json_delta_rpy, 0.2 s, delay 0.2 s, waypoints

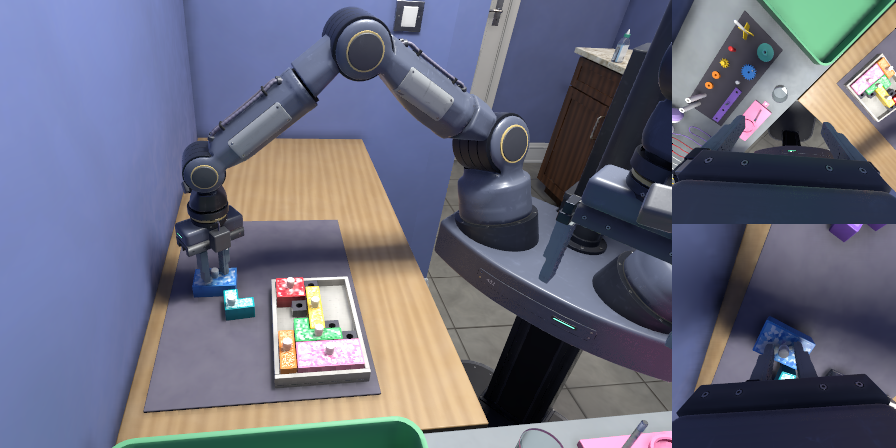R 520 -470 48, 0 0 -100, -100 8 0, 28. L 430 116 334, 0 0 -100, 0 -100 0, 110. Base. Camera 871 143 627, -62 -55 -56, -70 71 7

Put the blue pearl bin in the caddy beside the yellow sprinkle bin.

{"right": {"position": {"x": 0.2, "y": 0.0, "z": -0.1}, "rotation": {"roll": -0.1, "pitch": -0.1, "yaw": 0.3}, "grip": 0.00}, "left": {"position": {"x": -0.1, "y": 0.3, "z": 0.5}, "rotation": {"roll": 0.0, "pitch": -0.1, "yaw": 0.0}}, "base": {"forward": 0.5, "left": 0.3, "turn_left": 0.1}}
